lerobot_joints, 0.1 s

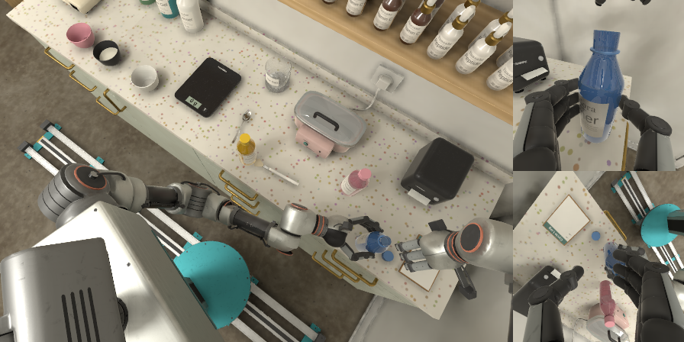R joints 106 45 -103 79 -79 91 53, 606 -294 221, 0 0 -100, -94 34 0, 44, tips 0 -32 145, 23 30 147, 0 30 147, -23 30 146. L joints 24 -4 -60 92 -2 -29 110, 574 -234 86, 58 -79 -17, -81 -59 0, 53, tips 0 37 145, 23 -33 147, 0 -33 146, -23 -34 147. Torso joints 731. Base. Camera 297 -80 938, 17 25 -95, 79 -62 -2
{"right_j1.pos": 106.2, "right_j2.pos": 44.6, "right_j3.pos": -102.8, "right_j4.pos": 78.6, "right_j5.pos": -78.6, "right_j6.pos": 91.3, "right_j7.pos": 52.8, "right_grip.pos": 35, "right_thumb_x.pos": 0.0, "right_thumb_y.pos": -31.7, "right_thumb_z.pos": 144.6, "right_index_x.pos": 23.0, "right_index_y.pos": 29.7, "right_index_z.pos": 146.9, "right_middle_x.pos": 0.0, "right_middle_y.pos": 29.9, "right_middle_z.pos": 146.8, "right_ring_x.pos": -23.0, "right_ring_y.pos": 29.8, "right_ring_z.pos": 146.4, "left_j1.pos": 23.9, "left_j2.pos": -4.4, "left_j3.pos": -59.7, "left_j4.pos": 91.5, "left_j5.pos": -1.6, "left_j6.pos": -28.6, "left_j7.pos": 110.2, "left_grip.pos": 42, "left_thumb_x.pos": 0.0, "left_thumb_y.pos": 36.8, "left_thumb_z.pos": 144.8, "left_index_x.pos": 23.0, "left_index_y.pos": -32.8, "left_index_z.pos": 146.8, "left_middle_x.pos": 0.0, "left_middle_y.pos": -33.4, "left_middle_z.pos": 146.3, "left_ring_x.pos": -23.0, "left_ring_y.pos": -34.0, "left_ring_z.pos": 146.6, "t1.pos": 731.1, "forward.pos": 0.0, "left.pos": 0.0, "turn_left.pos": 0.0}

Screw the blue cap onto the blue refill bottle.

{"right_j1.pos": 103.1, "right_j2.pos": 45.5, "right_j3.pos": -103.3, "right_j4.pos": 78.0, "right_j5.pos": -80.5, "right_j6.pos": 88.5, "right_j7.pos": 47.8, "right_grip.pos": 35, "right_thumb_x.pos": 0.0, "right_thumb_y.pos": -31.8, "right_thumb_z.pos": 144.5, "right_index_x.pos": 23.0, "right_index_y.pos": 29.6, "right_index_z.pos": 147.0, "right_middle_x.pos": 0.0, "right_middle_y.pos": 29.7, "right_middle_z.pos": 146.9, "right_ring_x.pos": -23.0, "right_ring_y.pos": 30.0, "right_ring_z.pos": 146.3, "left_j1.pos": 22.4, "left_j2.pos": -0.6, "left_j3.pos": -59.6, "left_j4.pos": 97.2, "left_j5.pos": -0.8, "left_j6.pos": -30.1, "left_j7.pos": 110.0, "left_grip.pos": 30, "left_thumb_x.pos": 0.0, "left_thumb_y.pos": 8.9, "left_thumb_z.pos": 137.1, "left_index_x.pos": 23.0, "left_index_y.pos": -16.8, "left_index_z.pos": 143.8, "left_middle_x.pos": 0.0, "left_middle_y.pos": -17.4, "left_middle_z.pos": 143.3, "left_ring_x.pos": -23.0, "left_ring_y.pos": -18.0, "left_ring_z.pos": 143.6, "t1.pos": 731.1, "forward.pos": 0.0, "left.pos": -0.1, "turn_left.pos": 0.0}
